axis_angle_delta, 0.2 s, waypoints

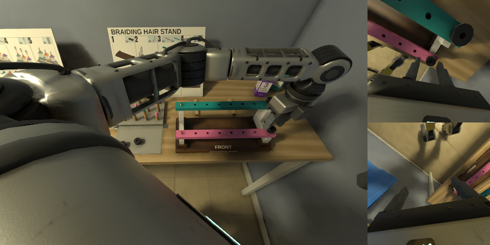R 295 -187 291, 0 0 -100, 0 100 0, 110. L 496 -27 123, 0 0 -100, 80 -60 0, 42. Base. Head 37 53. Camera 99 44 491, 49 37 -79, 60 -80 0

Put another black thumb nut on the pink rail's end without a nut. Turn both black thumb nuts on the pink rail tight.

right position: 0.4 0.3 -0.2; rotation: 0.01 0.00 1.00 0.5; gripper: 7.0
left position: -2.3 3.1 0.7; rotation: -0.01 0.01 1.00 3.0
base: 0.0 0.0 0.0
